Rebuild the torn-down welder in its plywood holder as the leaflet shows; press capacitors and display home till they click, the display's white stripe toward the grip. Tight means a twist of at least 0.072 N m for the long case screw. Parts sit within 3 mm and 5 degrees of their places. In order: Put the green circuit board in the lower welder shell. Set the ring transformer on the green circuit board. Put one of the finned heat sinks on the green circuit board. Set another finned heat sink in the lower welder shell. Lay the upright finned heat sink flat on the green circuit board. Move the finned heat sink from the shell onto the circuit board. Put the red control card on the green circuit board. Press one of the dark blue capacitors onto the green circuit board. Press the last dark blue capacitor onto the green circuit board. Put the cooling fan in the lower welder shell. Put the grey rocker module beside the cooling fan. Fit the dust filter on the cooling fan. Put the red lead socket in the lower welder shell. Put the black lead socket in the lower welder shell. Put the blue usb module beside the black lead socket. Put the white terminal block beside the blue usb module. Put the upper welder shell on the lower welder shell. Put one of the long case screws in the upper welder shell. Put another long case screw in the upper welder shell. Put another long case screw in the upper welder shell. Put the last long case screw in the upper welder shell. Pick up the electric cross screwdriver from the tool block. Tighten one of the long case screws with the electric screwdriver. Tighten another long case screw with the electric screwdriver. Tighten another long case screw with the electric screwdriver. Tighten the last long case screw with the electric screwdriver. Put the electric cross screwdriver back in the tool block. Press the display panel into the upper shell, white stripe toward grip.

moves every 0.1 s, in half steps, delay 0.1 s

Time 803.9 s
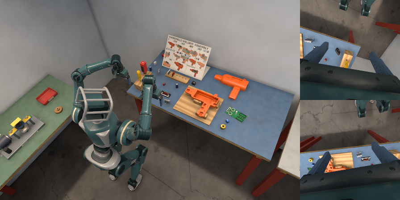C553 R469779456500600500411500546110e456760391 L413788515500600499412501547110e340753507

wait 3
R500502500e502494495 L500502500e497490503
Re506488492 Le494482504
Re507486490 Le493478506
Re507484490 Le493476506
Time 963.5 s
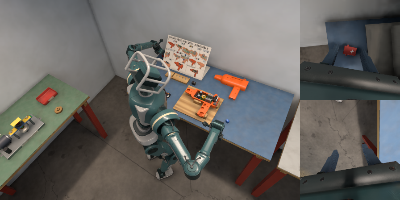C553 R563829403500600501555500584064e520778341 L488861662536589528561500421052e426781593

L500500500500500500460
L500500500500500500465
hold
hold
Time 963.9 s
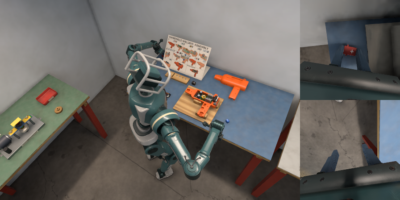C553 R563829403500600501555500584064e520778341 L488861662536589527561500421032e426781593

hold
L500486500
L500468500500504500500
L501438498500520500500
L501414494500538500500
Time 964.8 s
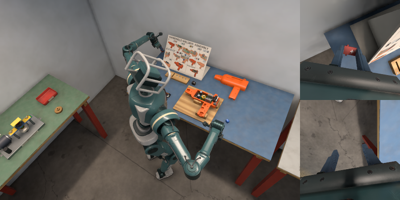C553 R563829403500600501555500584064e520778341 L486838657543589513528500404032e418780591

L473490395500554500500
L498498389498554499500
L523504387498556499500
L541506391498556499500
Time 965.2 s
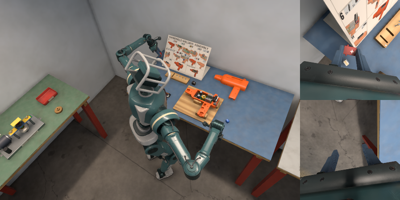C553 R563829403500600501555500584064e520778341 L481835638545589497493500400032e404785585

L551504394500556500500
L555504395500554500500
L555502400500554500500
L553502399499554502500
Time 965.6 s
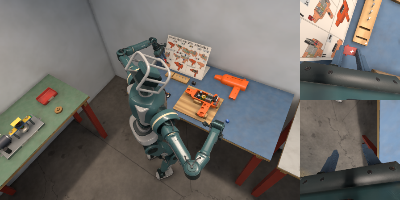C553 R563829403500600501555500584064e520778341 L493836612539589478450501414032e406784586

L552502401497554501500
L551504402498554499500
L551502403500554500500
Re499500502 L550502404500552500500e570476519
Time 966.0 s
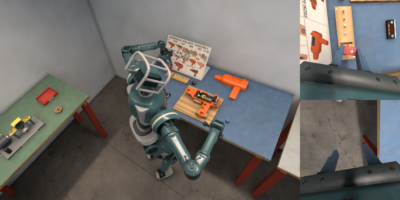C553 R563829403500600501555500584064e520778341 L503837594528589465422500437032e416780590

L551502402500554500500e582472518
L551502407500554500500e588474514
L550502406500554500500e595476508
L550502406498554499500
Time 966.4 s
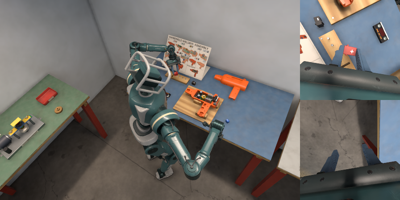C553 R563829403500600501555500584064e520778341 L515838570510589456403499477032e433775594

L550502406500554500500
L551502409500552500500
L551502409500552500500
L550504411500552500500e615490465
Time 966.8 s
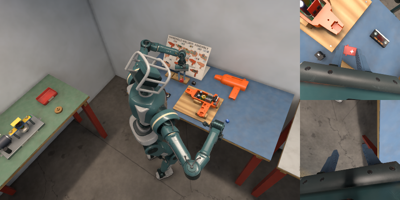C553 R563829403500600500555500584064e520778341 L525838553494589455401499513032e456772593

L546508420501550498500
L539514434499542497500
L523522460498530499500
L509526484500520500500
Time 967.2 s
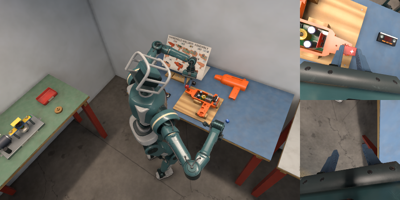C553 R563829403500600501555500584064e520778341 L535841534477589461413500550032e479772585

L501518498
hold
hold
L500498500500500500500
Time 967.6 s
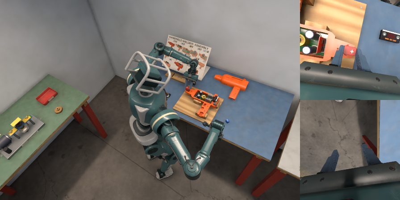C553 R563829403500600501555500584064e520778341 L536844533475589462417500555032e483774583

hold
hold
L500500500
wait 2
L502506501
L503510503500502500500
L501512503
L500510500
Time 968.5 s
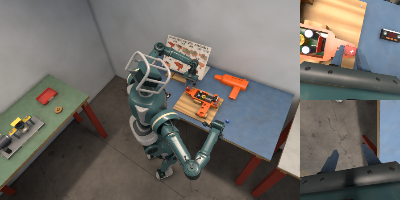C553 R563829403500600501555500584064e520778341 L536845533475589462417500556032e483774582

L500510500
L502510501
L502510501
L500510500
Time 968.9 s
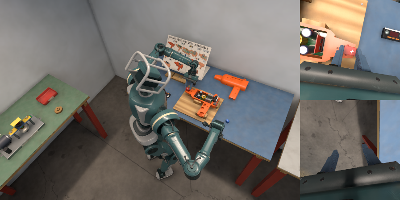C553 R563829403500600501555500584064e520778341 L536847533475589463417500556032e484776582

L500512500
L500512500
hold
hold
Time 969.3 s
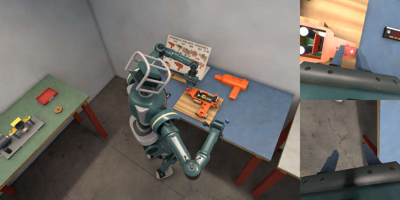C553 R563829403500600501555500584064e520778341 L536849533474589462417500556032e484777582

L500504500500500500515
hold
hold
hold
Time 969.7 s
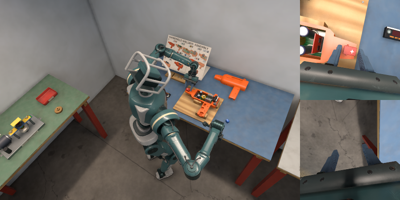C553 R563829403500600501555500584064e520778341 L536850533474589462417500556047e484777582

L500496500
L501488503
L505478509503500499510
L518480532507502494500
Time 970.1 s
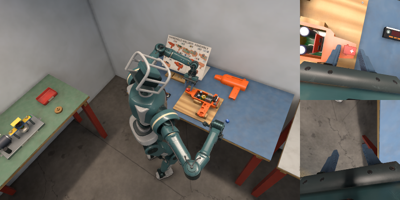C553 R563829403500600501555500584064e520778341 L536848534474589463417500556047e484777582

L533488557513506491500e504482495
L545494574520508485500e508478493
L549498580526510481500
L549506584530512478500
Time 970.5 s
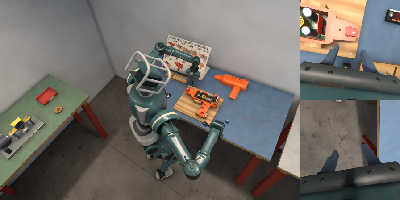C553 R563829403500600501555500584064e520778341 L544846546481595474420500560057e485773581

L548514582528512478500
L538530561524510480500
L523542537521510483500
L512542517515508487500
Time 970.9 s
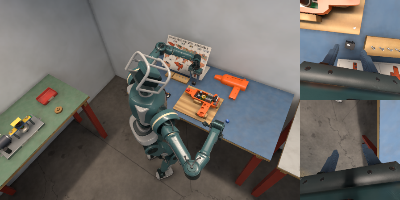C553 R563829403500600501555500584064e520778341 L553850561494600494425499566057e486772580

L506532507511504490500
L502516501
hold
hold
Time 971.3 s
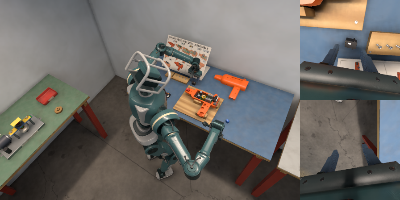C553 R563829403500600501555500584064e520778341 L554856563500600501427499568057e486774581

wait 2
L495508498
L492516494
L492518494500502500500
L495514496
L497512497
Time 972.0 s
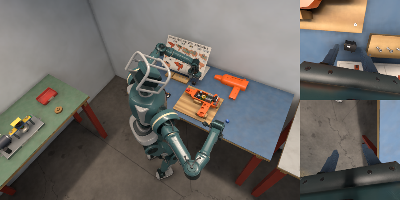C553 R563829403500600501555500584064e520778341 L553858562500600501427499569057e485775581

L499512497
L500514500
L502516501
L500512500
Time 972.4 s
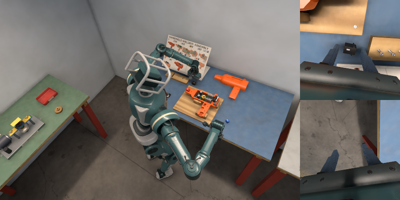C553 R563829403500600501555500584064e520778341 L552861561500600501427499569057e486776581

hold
hold
L500500500500500500460
L502500501500500500460
